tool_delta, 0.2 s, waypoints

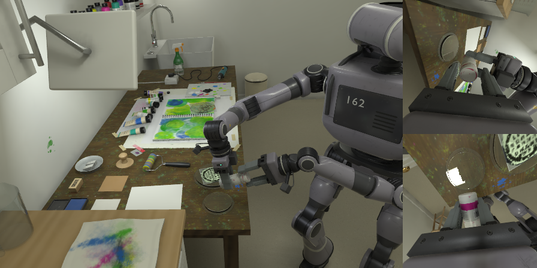R 45 674 810, 18 98 -3, 23 -1 97, 36. L 102 643 796, -88 42 22, -42 -90 3, 54. Camera 1547, -4 51 86, 100 8 0

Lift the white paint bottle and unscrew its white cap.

R500500500500500499494 L500499501501501504499
